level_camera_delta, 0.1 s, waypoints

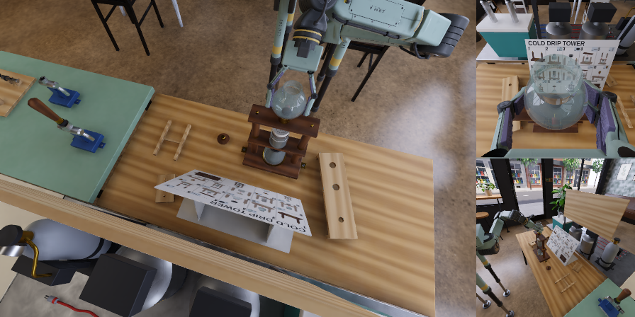R 112 493 351, -22 66 -72, -96 0 30, 86. Base. Camera 843, -3 92 39, 100 3 0

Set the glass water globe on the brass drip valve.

R500508500500500500490 B500500500
